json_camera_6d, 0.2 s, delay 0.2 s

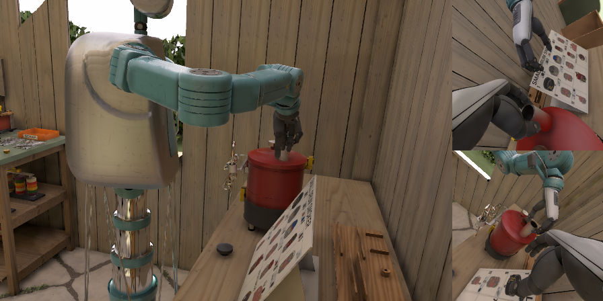R 153 -2 994, -6 96 27, 38 -23 90, 66, tips 15 6 124, 21 87 125, 4 87 125. L 184 -32 1146, -4 96 29, -61 -25 75, 31, tips 15 -24 124, 22 -70 125, 4 -70 125. Base. Camera 1401, 6 -96 -27
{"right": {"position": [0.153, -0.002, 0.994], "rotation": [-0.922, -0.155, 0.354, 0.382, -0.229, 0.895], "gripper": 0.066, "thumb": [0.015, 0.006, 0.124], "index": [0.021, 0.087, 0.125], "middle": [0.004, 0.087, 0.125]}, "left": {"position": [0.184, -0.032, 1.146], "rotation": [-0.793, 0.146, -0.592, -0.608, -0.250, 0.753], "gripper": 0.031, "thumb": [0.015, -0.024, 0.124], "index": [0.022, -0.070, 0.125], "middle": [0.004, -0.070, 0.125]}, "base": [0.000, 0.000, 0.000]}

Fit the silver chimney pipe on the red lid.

{"right": {"position": [0.153, -0.002, 0.994], "rotation": [-0.922, -0.155, 0.353, 0.382, -0.229, 0.895], "gripper": 0.067, "thumb": [0.015, 0.006, 0.124], "index": [0.021, 0.087, 0.125], "middle": [0.004, 0.087, 0.125]}, "left": {"position": [0.184, -0.022, 1.150], "rotation": [-0.792, 0.145, -0.592, -0.609, -0.253, 0.752], "gripper": 0.016, "thumb": [0.017, -0.051, 0.115], "index": [0.020, -0.051, 0.120], "middle": [0.004, -0.059, 0.121]}, "base": [0.000, 0.000, 0.000]}
